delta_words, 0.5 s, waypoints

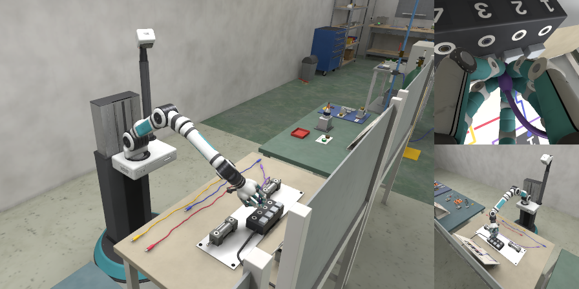R 230 896 1159, 67 73 8, 73 -68 10, 9, tips 0 -16 143, 11 -3 146, 6 8 144, -6 10 143, -13 -4 147. Base. Camera 1009, 2 46 89, 100 -3 0

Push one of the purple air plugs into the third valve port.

R right 0 tipaway 0 close 9t500510495i476507483m488484487r510485488l527508481 B500499500
